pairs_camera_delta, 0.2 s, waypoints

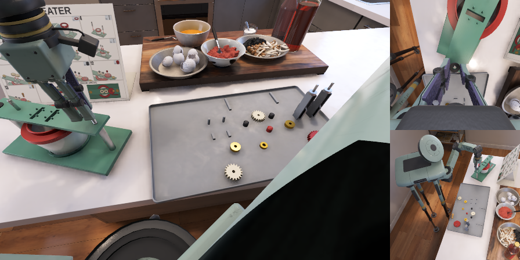R -240 -46 362, 0 64 77, -16 -76 63, 22. Base. Head -40 50. Camera 423, 0 -64 -77

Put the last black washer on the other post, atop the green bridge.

position x=+7 y=+4 z=+8 rotation rx=+0.0 ry=+0.1 rz=+0.0 grip=-5 | base forward=+0 left=+0 turn_left=+0.0
